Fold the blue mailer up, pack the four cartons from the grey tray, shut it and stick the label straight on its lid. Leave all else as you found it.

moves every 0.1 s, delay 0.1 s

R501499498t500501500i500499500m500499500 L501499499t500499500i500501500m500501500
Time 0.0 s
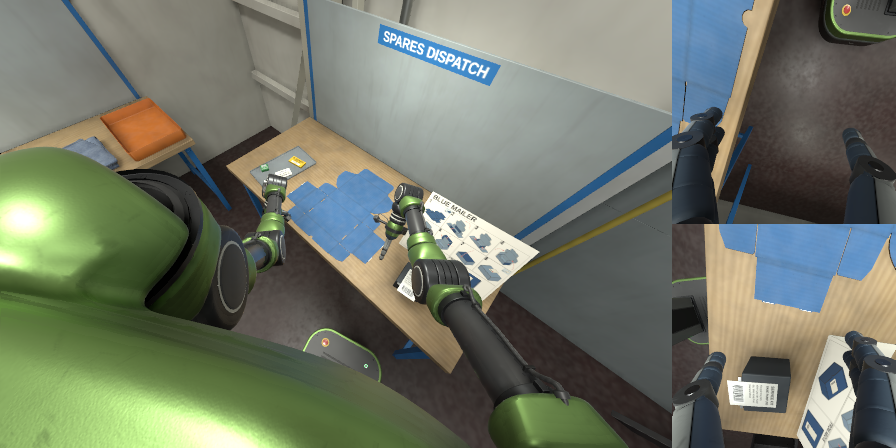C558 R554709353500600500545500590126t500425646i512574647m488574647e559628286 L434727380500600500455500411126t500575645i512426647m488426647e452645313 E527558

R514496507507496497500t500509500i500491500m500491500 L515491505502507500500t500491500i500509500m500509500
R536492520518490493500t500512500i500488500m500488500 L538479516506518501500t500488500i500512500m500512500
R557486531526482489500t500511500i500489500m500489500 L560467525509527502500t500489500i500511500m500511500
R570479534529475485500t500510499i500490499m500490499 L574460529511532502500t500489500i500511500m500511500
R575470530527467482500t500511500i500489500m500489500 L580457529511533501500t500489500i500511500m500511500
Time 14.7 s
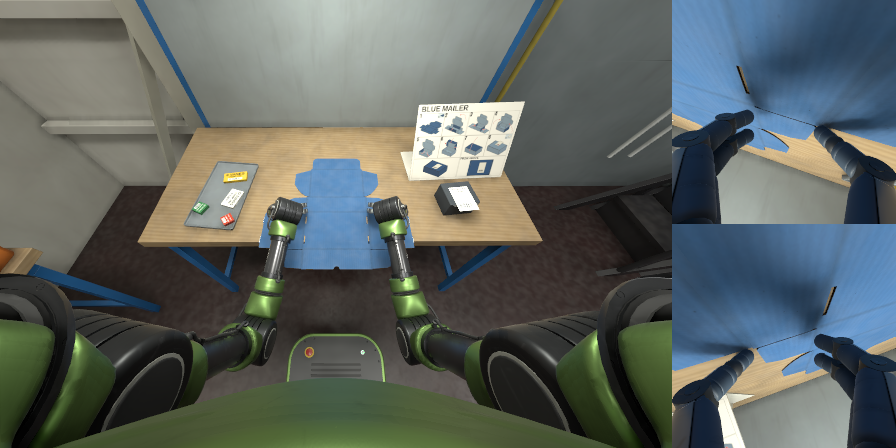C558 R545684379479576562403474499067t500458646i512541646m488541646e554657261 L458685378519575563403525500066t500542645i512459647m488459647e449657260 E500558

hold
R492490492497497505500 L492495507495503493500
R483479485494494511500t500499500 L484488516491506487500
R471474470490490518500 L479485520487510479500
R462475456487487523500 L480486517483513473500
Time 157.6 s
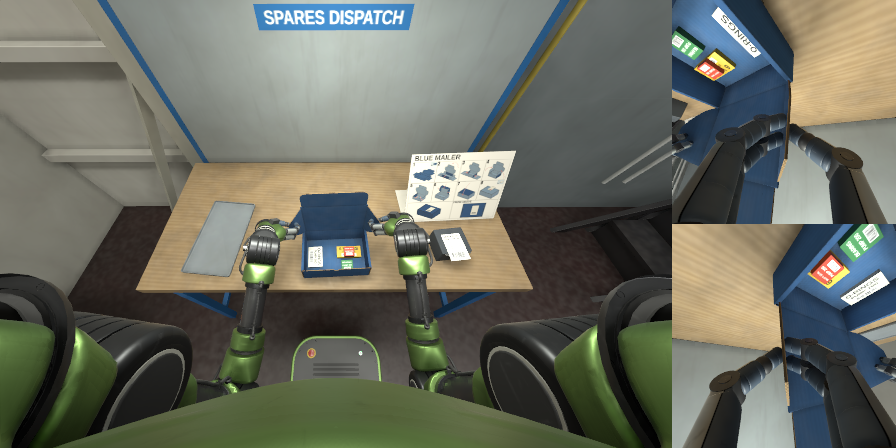C558 R535673356455571554422499437000t500493645i512507646m488507646e558658234 L463673351537572559414501552000t500509644i512495646m488495645e444658228 E500558

R476498495501533499500 L524498499501467500500i500513493m500511495
R483497498501523500500 L517497500501477500500
R490498499501512500500i500482491
L505498499t500485493i500516492m500509495
hold
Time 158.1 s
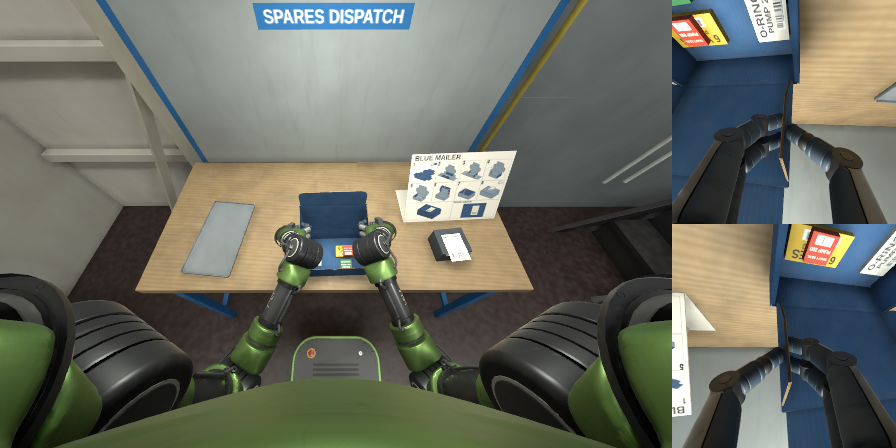C558 R528672353480571568404500472000t500493645i512508646m488506646e560659237 L470672350511571570401500515000t500509644i512493646m488496645e443659235 E500558

hold
hold
R496500501500501500500 L500500505500502500500
R495501502500503500500i500481490m500489495 L498501510500504500500
R495501502 L498501510
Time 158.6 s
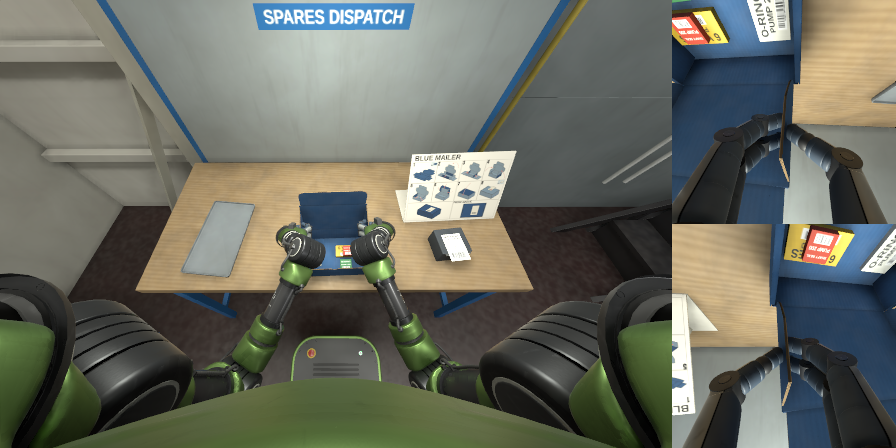C558 R528672354481571568404500473000t500493645i512508646m488506646e559659238 L470672350510571570401500514000t500509644i512493646m488496645e443659236 E500558

hold
L500500502
hold
hold
R496500501500501500500 L499500504500502501500
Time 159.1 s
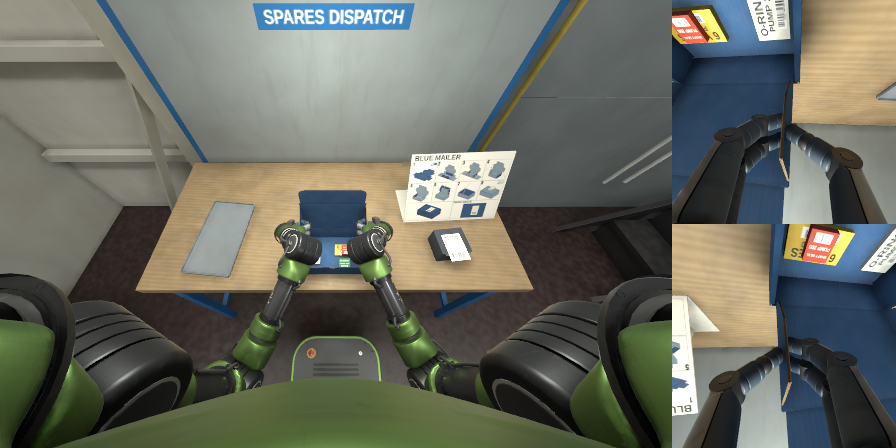C558 R527672354483571569403500476000t500493645i512508646m488506646e559659239 L469672353512571570401501516000t500509644i512493646m488496645e444659237 E500558

R494500502500502500500 L497500508500504501500i500517491m500508496
hold
hold
L500500501
R498500499500500500500
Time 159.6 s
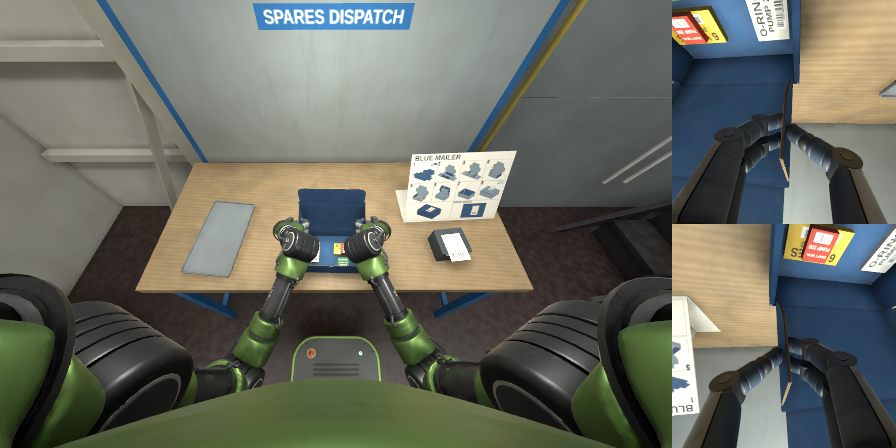C558 R526672355484571569402500478000t500492645i512508646m488505646e558659241 L468672355514571569402500519000t500509644i512494646m488496645e444659238 E500558

hold
R498500499
hold
R497500500500500499500 L500500502500501500500
R495500501500502499500i500480489m500490495 L498500506500503500500
R495500502 L498500508500504500500
R495500501500502500500 L498500507
hold
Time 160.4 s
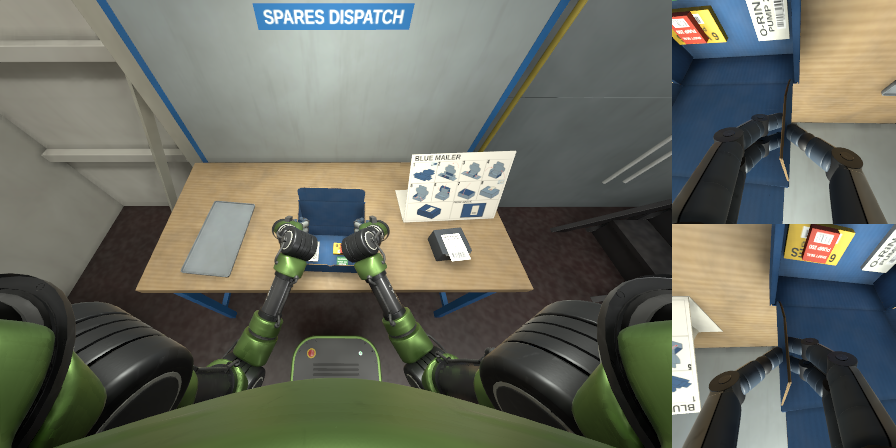C558 R526672356486571569402500481000t500492645i512508646m488505646e557659242 L467672356515571569402500521000t500509644i512494646m488496645e444659238 E500558

hold
hold
hold
R499506489506499501500 L501506488506500499500
R499512478512499502500 L500512478513500497500
R499519469517499503500t500516493m500491496 L500519469518500496500
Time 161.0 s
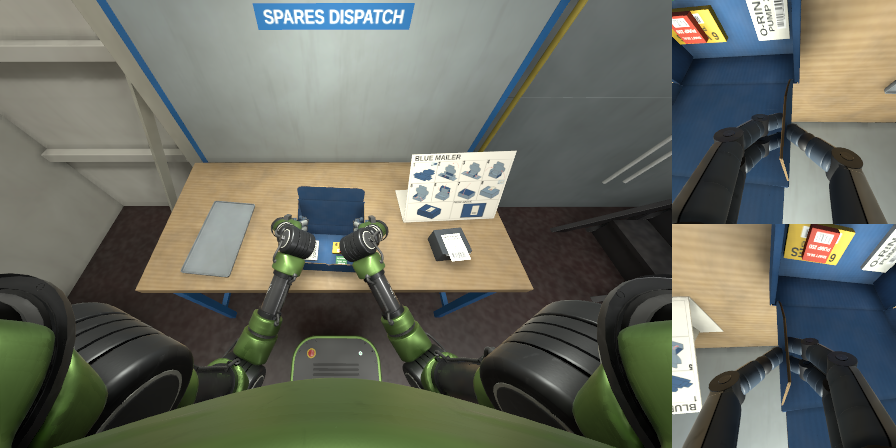C558 R525672355487570570402500482000t500492645i512508646m488505646e557659242 L467672357516570570402500522000t500509644i512494646m488496645e444659238 E500558

R498523467520499503500 L500523467520501495500
R498527469520499504500 L500526469520501495500
R498531472520499504500 L501529472520501495500i500518490m500507496
R499534474519499504500 L501533474519501495500
R499537477520499504500 L501535477519501495500
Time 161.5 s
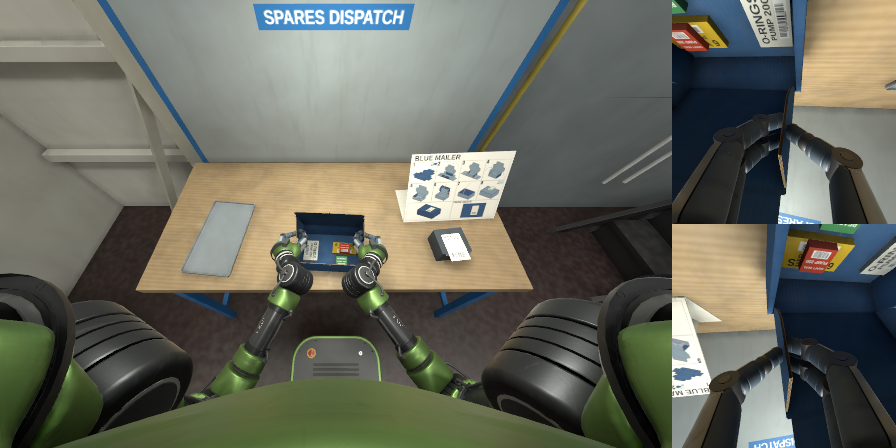C558 R525680345484549586402500482000t500492645i512507646m488506646e570656227 L467680347519549585402500522000t500509644i512494646m488496645e434655219 E500558

R499539481520499504500 L501537481520501495500
R499539484519499503500 L501536484519501496500
R500530489513499502500 L501527489514501497500
R500519493507499501500 L502516494
L501506497503501499500
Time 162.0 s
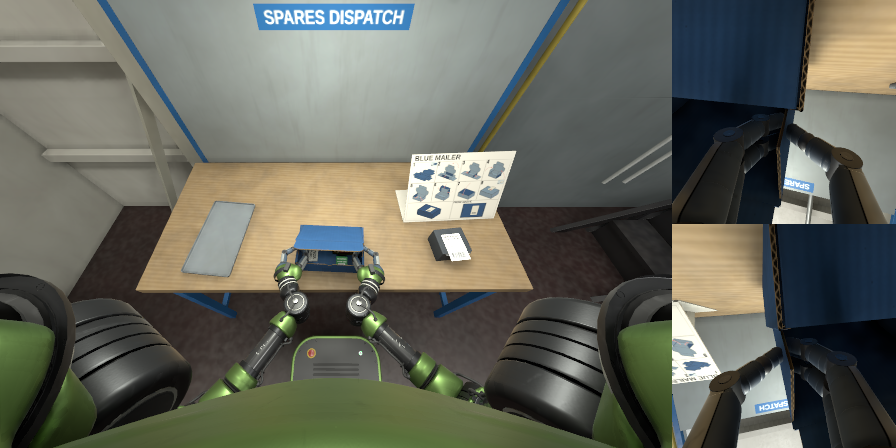C558 R525692338482524595402500482000t500492645i512507646m488506646e577655224 L467693340521524595402500522000t500509644i512494646m488495645e428653214 E500558

R500504498
L501500499
R500502499499500500500
Ri500480489
Rt500508497i500490495m500495498 Lt500493497i500510495m500504499
Rt500499500i500500501m500499500 Lt500499500i500501500m500501500
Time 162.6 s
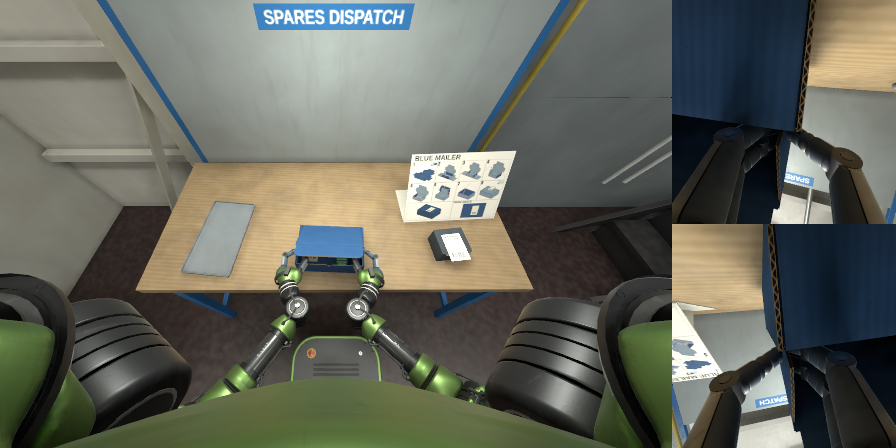C558 R525694338482521596402500481000t500492645i512507646m488507647e577655225 L467695339522521595403500522000t500510644i512494646m488495645e428653214 E500558

Rt500499500i500502500m500502500 Lt500501500i500498500m500498500
Rt500498500i500503500m500503500 Lt500502500i500497500m500497500
Rt500497499i500504499m500504499 Lt500503500i500496500m500496500
Rt500492500i500508500m500509500 Lt500508500i500489500m500490501
Rt500487499i500511500m500512500 Lt500513500i500488500m500488501
Rt500489500i500509501 Lt500511501m500489501
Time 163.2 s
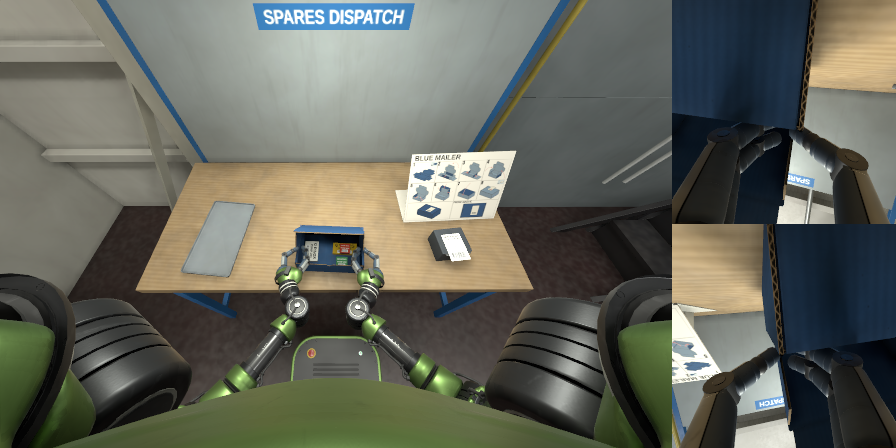C558 R525695338482522596402500481011t500485645i512513646m488513646e577655224 L467695339522522595403500523012t500516644i512487647m488488645e428653214 E500558

Rt500495500 Lt500504501
hold
Lm500498500
Ri500501500
R499498490 L499498491500501500500
R498495472501502500500 L497494474500502500500
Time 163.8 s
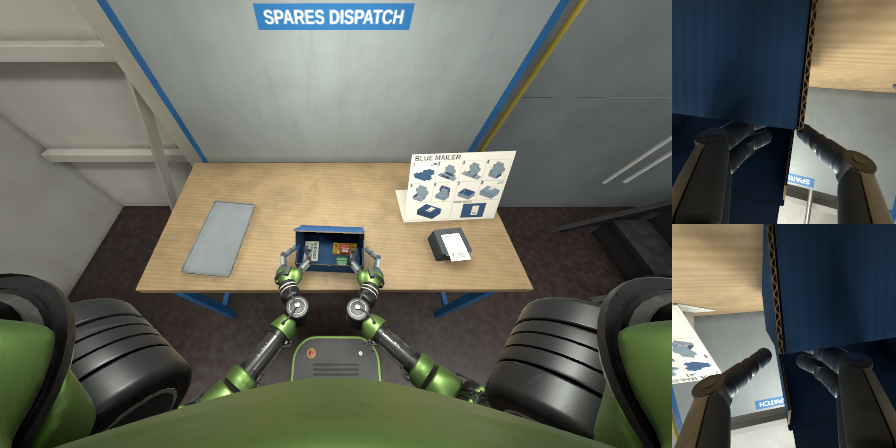C558 R525695338482522596402500481026t500478645i512520647m488521647e577655224 L467695339522522595403500523026t500523645i512479647m488479646e428653214 E500558

R501491457498502504500 L496490458500502497500
R509487449494503511500 L497487446500501492500
R518487458490501518500 L500486447499498486500
R524490476486500522500 L504487456498495481500
R527493493485498524500 L507488467497493477500
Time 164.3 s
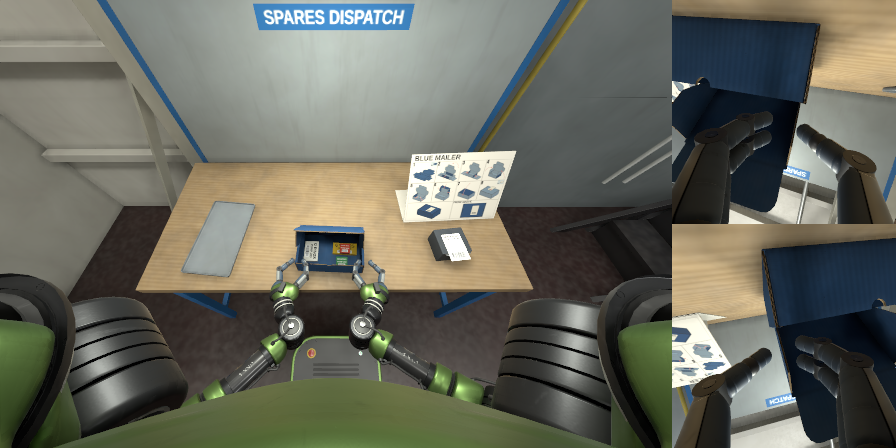C558 R528691323481526595402488484026t500478645i512521647m488521647e589651223 L467691323525520595403509523027t500523645i512479647m488479646e414647210 E500558

R528494503484498525500 L509489473496493476500
R528495506484497525500 L510489475495492475500
R525495511484496523500 L512487478495493475500
R521497518484493520500 L516484483496493475500
R519497525485491517500 L518481489496494475500
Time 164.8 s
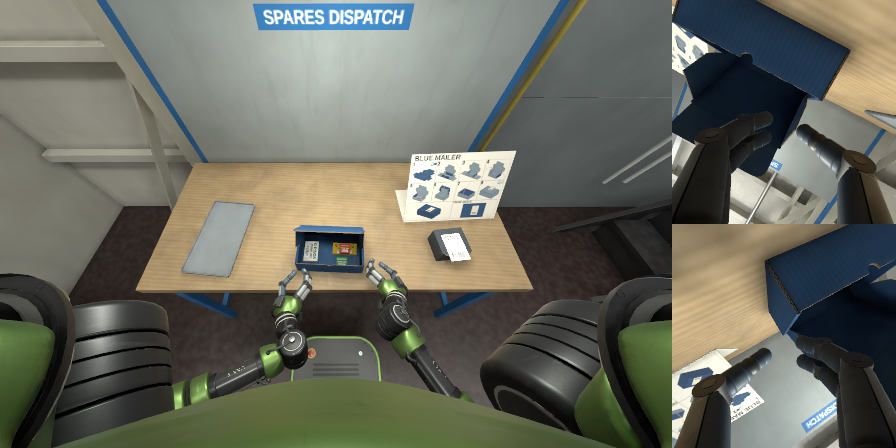C558 R538691324467539586412454488026t500478645i512521647m488521647e584644201 L470686312521517596410541512027t500523645i512479647m488479646e400644220 E500558

R518498530486490516500 L520480492496494474500
R518501536485488516500 L523476495496494472500
R518506548480483517500 L531468498495493466500
R518510560476478519500 L539459501495492459500
R518512569473474521500 L545452504494492454500
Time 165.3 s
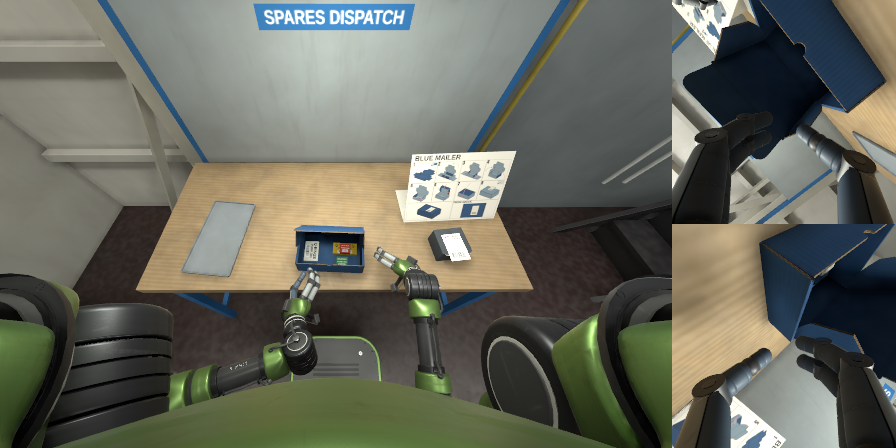C558 R545692338446548569427433490026t500478645i512521647m488521647e555651207 L480676309518515597432573502027t500523645i512479647m488479646e400645227 E500558

R516514572471473521500 L548449505494492452500
R510517572471474518500 L549448505494492452500
R501518570472476513500 L544452504495492456500
R486519565475480506500 L530466502497495469500
R470518555480484501500 L515482500
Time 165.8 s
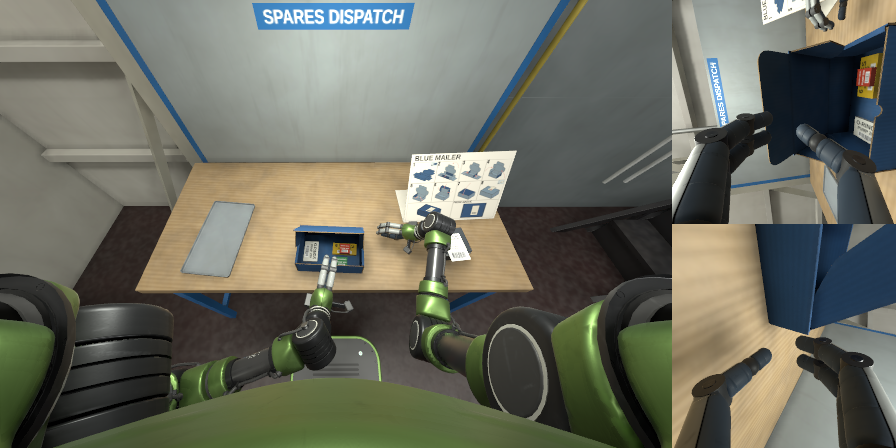C558 R547700364417549526449414498026t500478645i512521647m488521647e561657260 L497657311515511598489599490027t500523645i512479647m488479646e410651230 E500558

R451515537487490498500
R437512520493495497500
R429509508497498498500
R432507500 L500499498500500500500
R449504492
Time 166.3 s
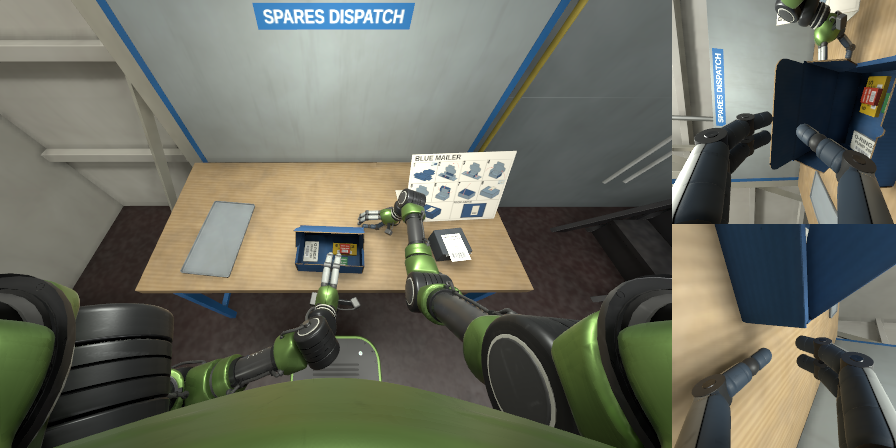C558 R527706376415553508448415505026t500478645i512521647m488521647e561648287 L500654311515510598499599490027t500523645i512479647m488479646e413652231 E500558

R469502487
R486500488
hold
R498499496
hold
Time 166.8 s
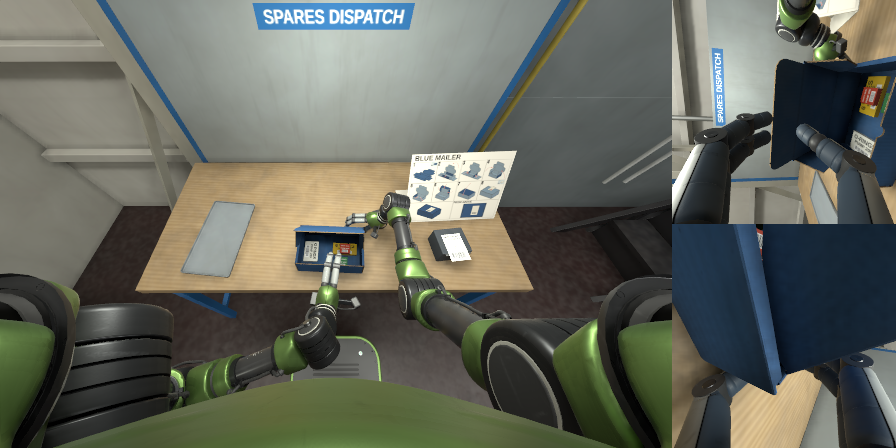C558 R516707373416553508447415505026t500478645i512521647m488521647e556650284 L500654311515511598499599489027t500523645i512479647m488479646e413652231 E500558

hold
L509489515496499501500
L518480531492499501500
L525474544489498501500
L526477548489499501500
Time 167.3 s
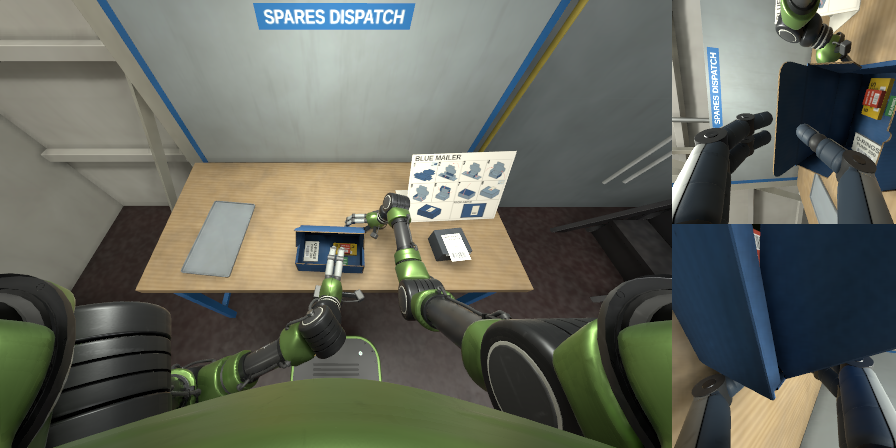C558 R516707373415553508447415505026t500478645i512521647m488521647e556650283 L503651316514515598498599485027t500523645i512479647m488479646e419654231 E500558

L519493543491499502500
L511510536493500501500
R500499499 L504525529495500501500
L501529524497500500500
L500523516498500500500
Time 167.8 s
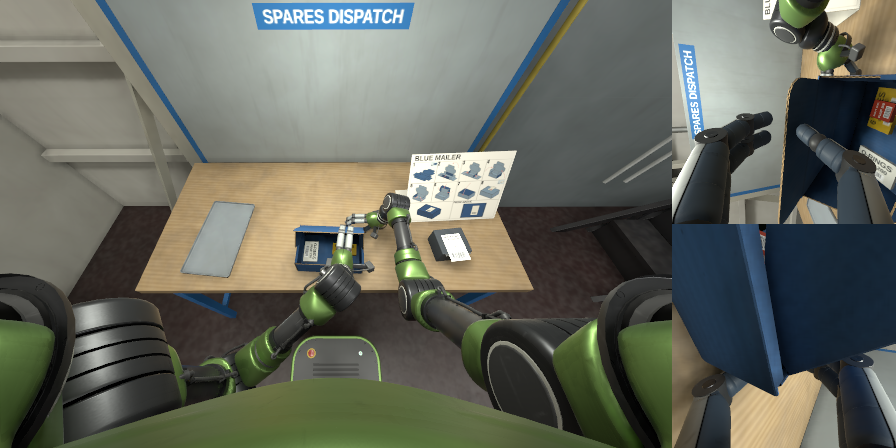C558 R516707372415553508448415505026t500478645i512521647m488521647e555650283 L508652332512526596497596474027t500523645i512479647m488479646e439658237 E500558

L500513509
hold
hold
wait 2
Lt500495500i500505500m500504500
hold
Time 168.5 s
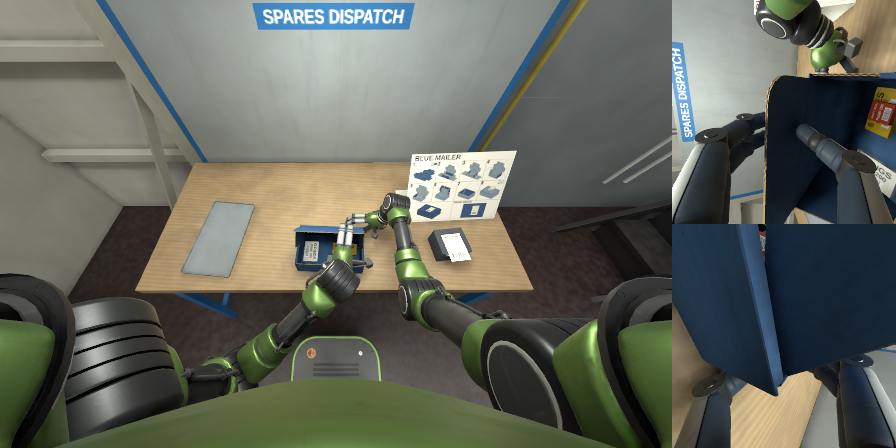C558 R516707372415553508448415505026t500478645i512521647m488521647e556650283 L509657336512528595497596473027t500523645i512479647m488479646e441659238 E500558

Lt500495500i500505500m500504500
Lt500495500i500505500m500504500
Lt500495500i500505500m500504500
Lt500495500i500505500m500504500
Lt500495500i500505500m500504500
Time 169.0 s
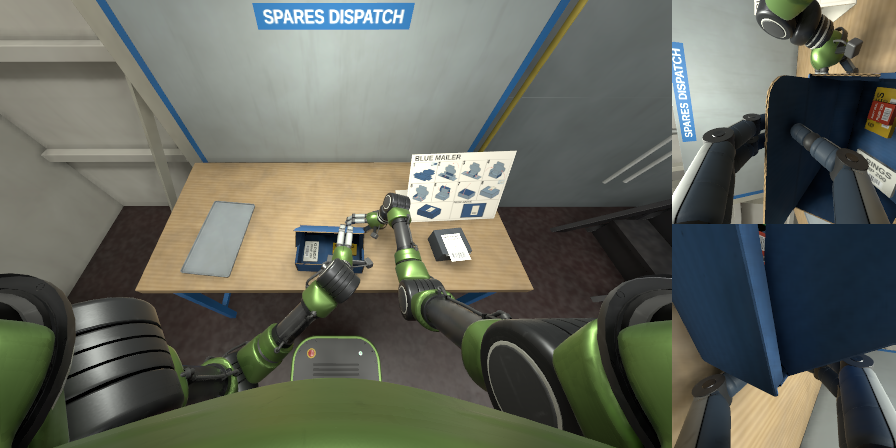C558 R516707372415553508448415505026t500478645i512521647m488521647e556650283 L509657336512528595497596473013t500515645i512486647m488484646e441659238 E500558

Lt500495500i500505500m500504500
Lt500499500i500506500m500504500
Li500501499m500504500
Lm500504500
Lm500504500
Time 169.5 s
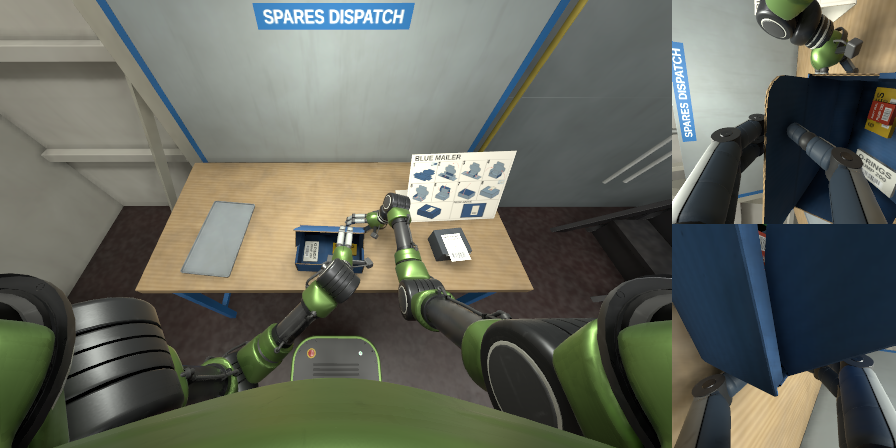C558 R516707372415553508448415505026t500478645i512521647m488521647e556650283 L509656336512528595497596473005t500512646i512490647m488490646e441659238 E500558

Lm500502500
Lt500490496i500509497m500506497
Lt500481491i500516494m500513494
Lt500475486i500521490m500518490
Lt500477487
Lm500517491
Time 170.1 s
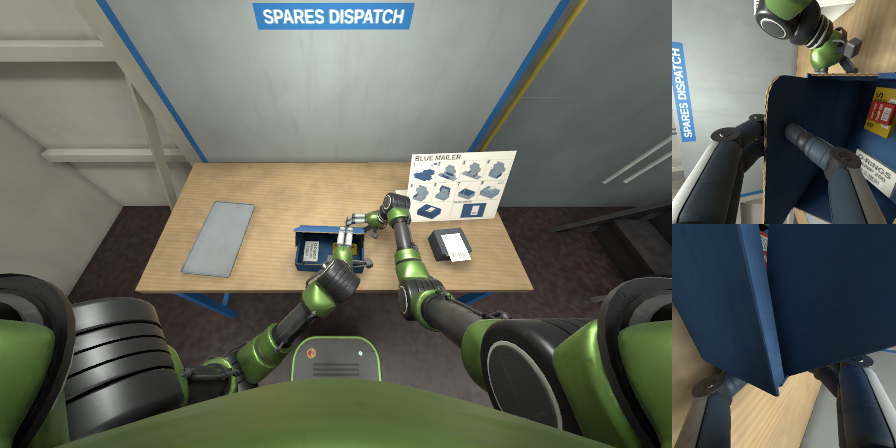C558 R516707372415553508448415505026t500478645i512521647m488521647e556650283 L509657336512528595497596472000t500509644i512491646m488493646e441659238 E500558

hold
Lt500479488
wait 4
L499501498507500499500
L499505497519499498500
L499509494530499496500
L499513491537500496500
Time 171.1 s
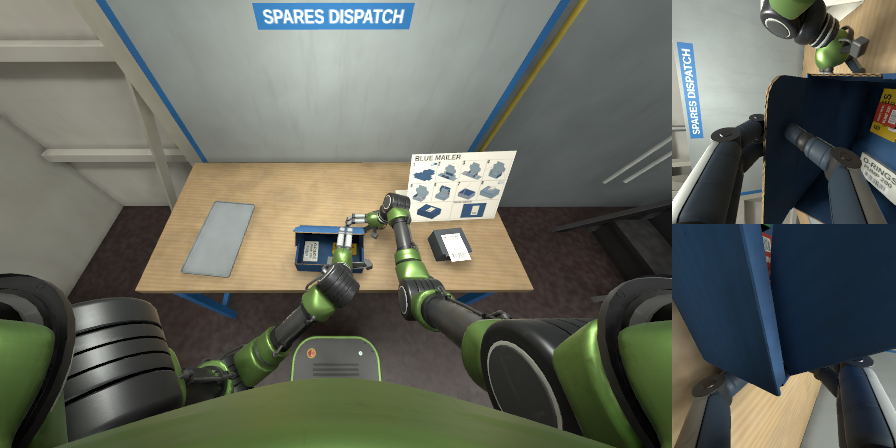C558 R516707372415553508448415505026t500478645i512521647m488521647e556650283 L508657336512519598498598482000t500509644i512491646m488493646e438658236 E500558

L499516489540501495500
L499519489541501495500t500480489i500520490m500519490
L500522490542502495500
L502524491542502495500
L503528492536503496500
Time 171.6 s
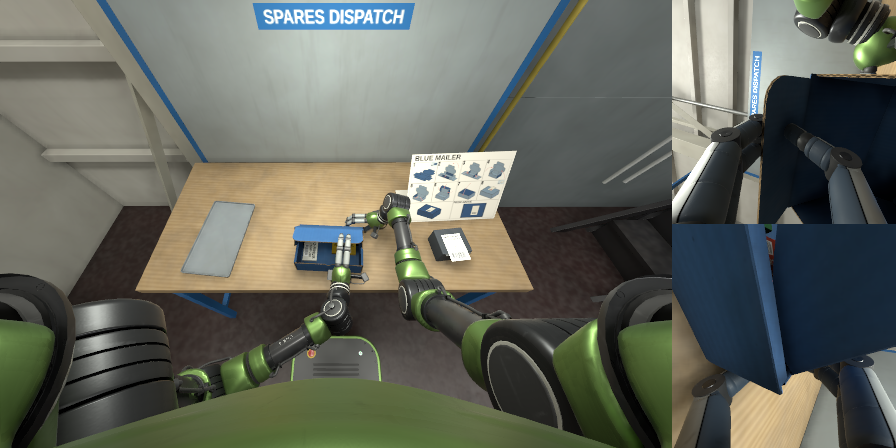C558 R516707373415553508447415505027t500478645i512521647m488521647e556650283 L508663333510466593504594534000t500508644i512491646m488492646e428656231 E500558

L503533495527503497500
L502535501511502499500
Ri500501500 L501535509495501501500t500483492i500520490m500521489
L501528512486500502500
Ri500502500 L500518510
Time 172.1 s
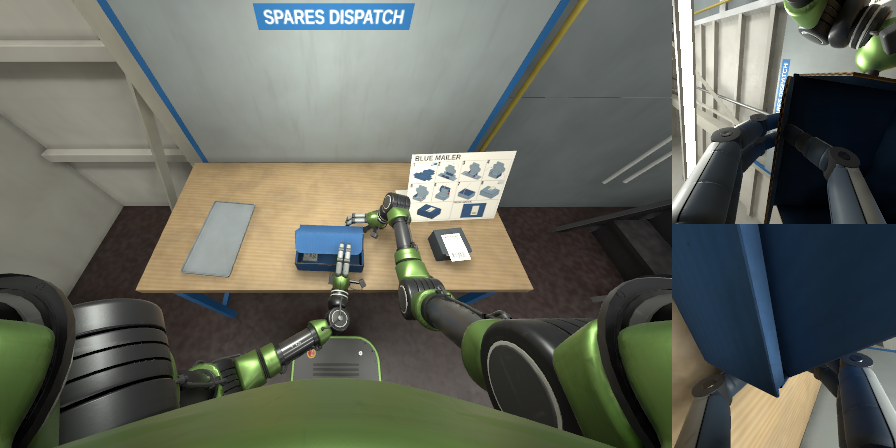C558 R516707373415553508447415505026t500478645i512520646m488521647e556650284 L509675333511445583507584555000t500506643i512493646m488492646e434658235 E500558

hold
L500504503496500500500t500480489i500517492
Ri500503501
hold
hold
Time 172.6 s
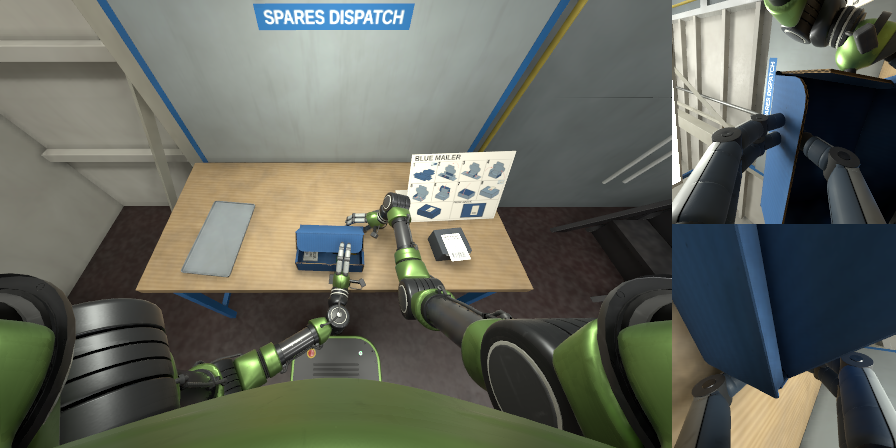C558 R516707373415553508447415505026t500478645i512520646m488521647e556650284 L509678334512451587506587548000t500508645i512493646m488491646e434658235 E500558

Ri500503501
Lt500484492i500513494m500517492
Ri500503501 Lt500495498i500505498m500506498
Ri500504501 Lt500501500i500499500m500499500
Lt500502500i500498500m500498500
Lt500503500i500497500m500497500
Lt500505500i500498500m500497500
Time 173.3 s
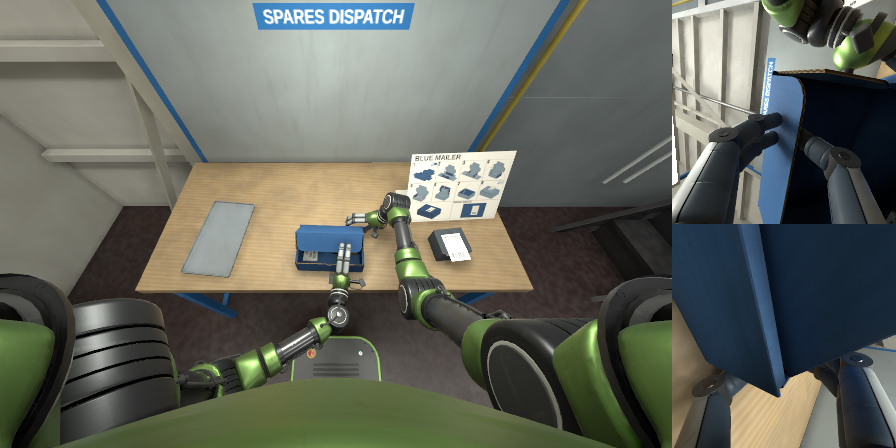C558 R516707373415553508447415505027t500478645i512521647m488521647e556650284 L509679334512452587506588547005t500510645i512489647m488487647e434658234 E500558

L499498500t500513500i500489499m500489499
Lt500513500i500486499m500487499
Ri500503500 Li500486499m500487499
Lt500505500i500490499m500491499
L499498499m500496500
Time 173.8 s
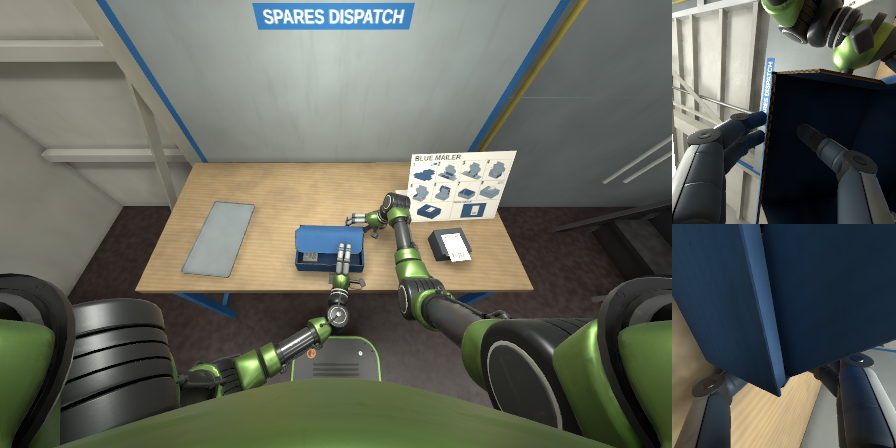C558 R516707373415553508447415505027t500478645i512522647m488521647e556650283 L509678334512453587506588547036t500524645i512472646m488471646e433658234 E500558

L499497496498499500500i500499499m500499500
L499495491495499501500t500501500i500502500m500503500
Ri500501500 L498490484487499502500i500504500m500505500
L497484476478499503500i500506500m500506500
L497477468469500504500i500506500m500506500
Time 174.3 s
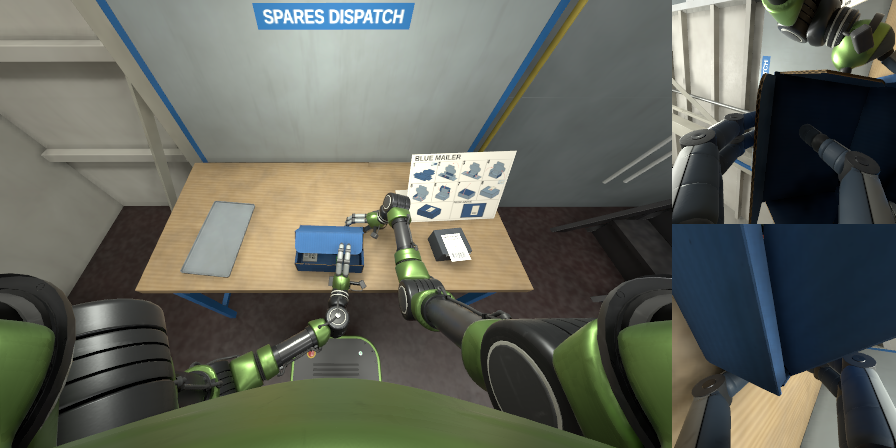C558 R516707372415553508448415505027t500478645i512523647m488521647e556650283 L508677332511460591505592540039t500526645i512470646m488469646e431657233 E500558

Ri500499500 L498470464463500505500i500505500m500505500
L500463467460501505500
L502455475461502505500
L503450487465503505500
L503449498470503504500
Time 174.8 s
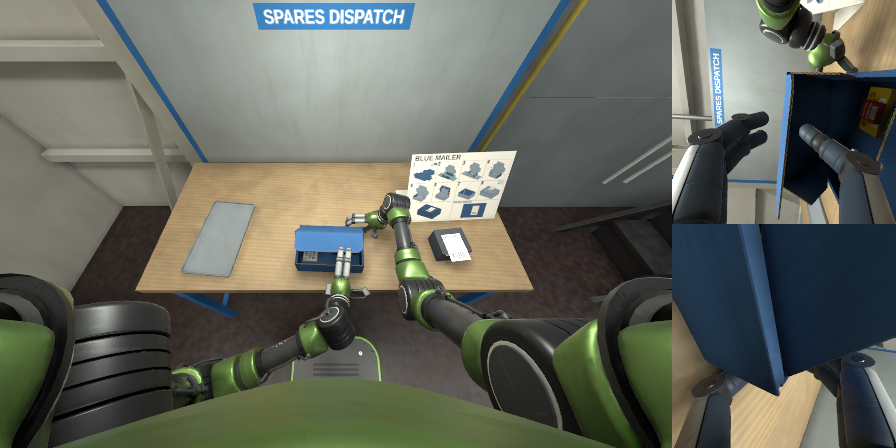C558 R516707373415553508448415505027t500478645i512522647m488521647e556650283 L508665321512508599499600492034t500526645i512475646m488475646e423655232 E500558

Ri500499500 L502461503480502503500
L501476503489501501500
hold
hold
hold
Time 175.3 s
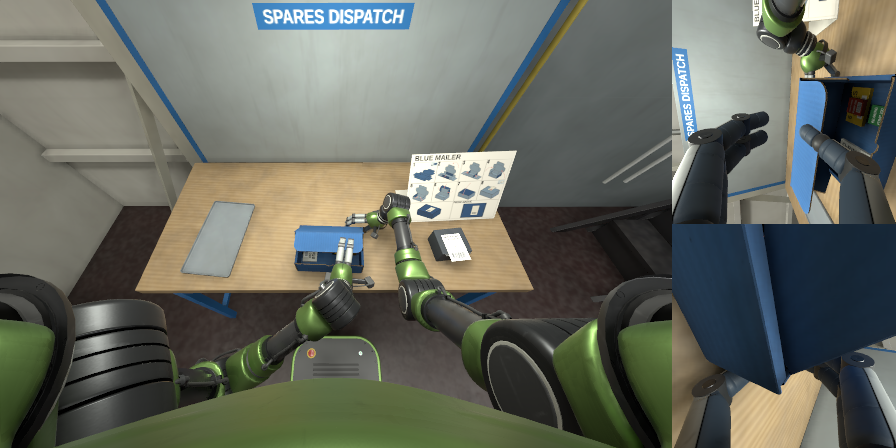C558 R516707372415553508448415505027t500478645i512522647m488521647e556650283 L508654321514531594496595470034t500526645i512475646m488475646e434658235 E500558

hold
L500506516495499501500
L501514530490499502500
L501524530487499502500
L500531517488499502500
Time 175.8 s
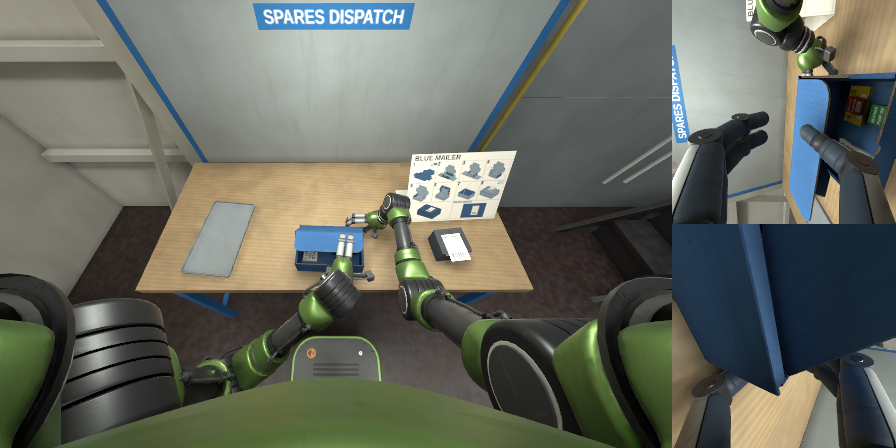C558 R516707373415553508447415505027t500478645i512521647m488521647e556650283 L509656327513536592495593464034t500526645i512475646m488475646e438658237 E500558

L500536503491500501500
L499538495493500501500i500500501
L499540494
L499540498t500502501
L499537506498500500500
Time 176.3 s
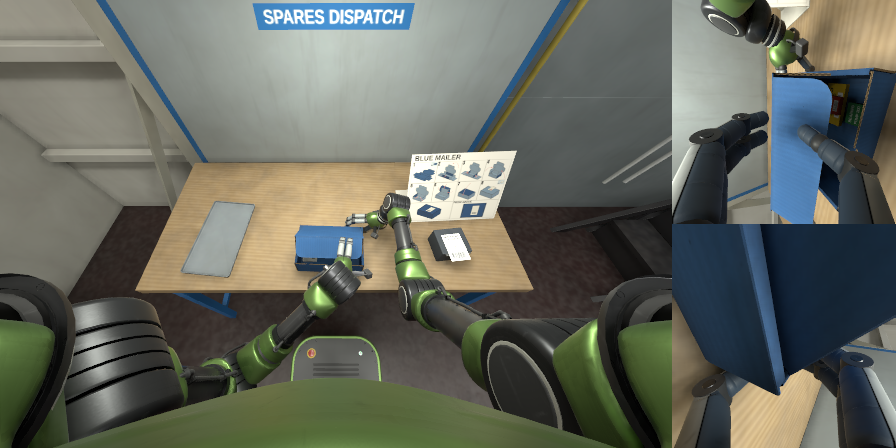C558 R516707373415553508447415505026t500478645i512521647m488521647e556650283 L509671328512547588494589454032t500524645i512475647m488475646e440659237 E500558

L500532513497500500500
L500530514t500504502
L500530511t500504501
Ri500502500 L499535508m500500501
L499537507500499501500t500502500
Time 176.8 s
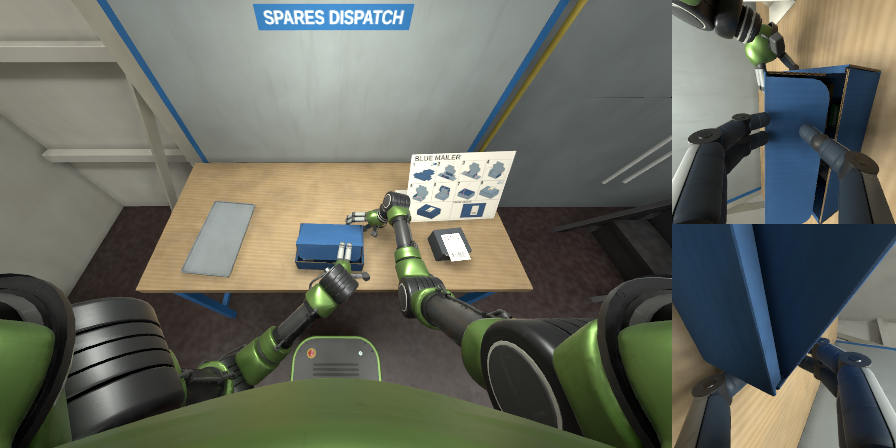C558 R516706375416553510447415505025t500478645i512518646m488521647e556649285 L509682330512548587494588453032t500527646i512478644m488478644e439658237 E500558

Ri500504500 L500529508494500501500t500498500i500494504m500494504
Ri500505501 L500520507487500502500t500494499i500496504m500496504
Ri500507501 L500515508480500504500t500494498i500502502m500502502
L501512509476500504500t500495498m500505501
Ri500507501 L501507510475500504500i500500503
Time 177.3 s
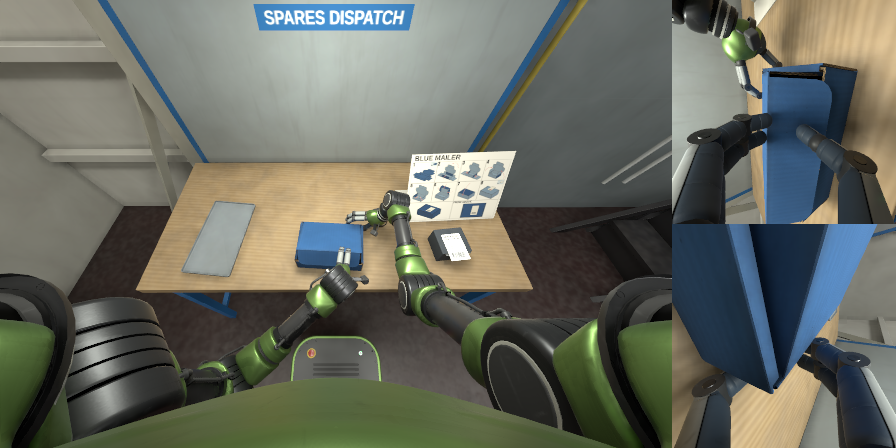C558 R516706375416553509447415506026t500478645i512519646m488521647e556649287 L508689329511557582492583444024t500522644i512486640m488475645e439658236 E500558

Ri500506500 L501498506477500503500t500498500i500488507m500501500
L500496504483500502500t500498500i500486508m500502500
L500497503
Ri500504501 Lt500499500i500484509m500501501
Lt500500501i500483509
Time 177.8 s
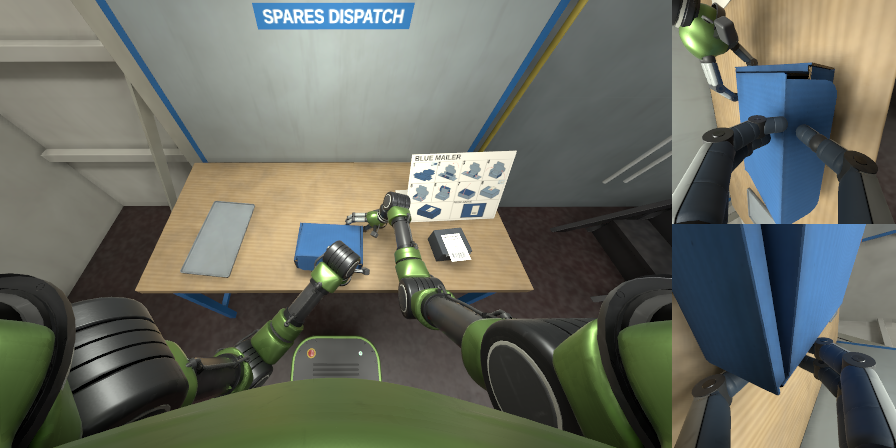C558 R516706374416553509447415506027t500478645i512521646m488521647e556649284 L508690328510576565490566425018t500522644i512495638m488479645e448659244 E500558

Lt500501501i500482509m500499501
Lm500499500
R499500494500499500500i500504501 L500500503t500502500i500480508m500498500
L499502500t500507500i500476508m500493500
R499500496 L498503497t500510500i500481503m500488501
